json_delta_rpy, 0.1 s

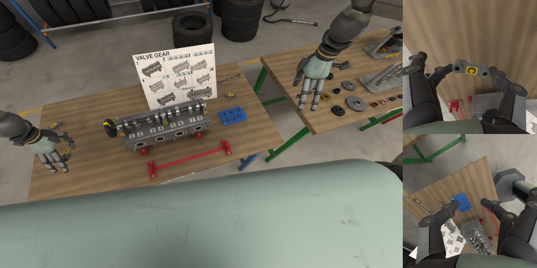R 492 -441 315, -1 0 -100, -99 17 1, 42, tips 0 -31 145, 23 103 129, 0 29 147, -23 102 129. L 423 545 141, 0 0 -100, 100 -8 0, 68, tips 0 47 145, 23 -84 142, 0 -38 146, -23 -86 142. Base. Camera 116 -7 783, 44 -6 -90, -13 -99 0

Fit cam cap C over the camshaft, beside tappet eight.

{"left": {"position": {"x": 4.9, "y": -18.7, "z": 12.7}, "rotation": {"roll": 0.1, "pitch": 0.0, "yaw": 0.7}, "grip": 0.42}}
